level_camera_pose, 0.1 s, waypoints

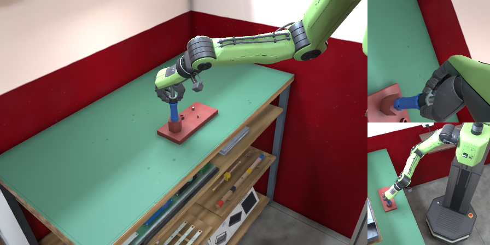R -63 537 886, 8 90 42, -98 0 19, 18, tips 13 29 124, 21 62 125, 4 61 125, -13 56 122. Base. Camera 680, -3 58 81, 100 5 0
R484634472508590542402500519018t500500500i500500500m500500500r500500500 B500500500

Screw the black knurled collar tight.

R484634472514595528411500545004t506528490i499485495m501492497
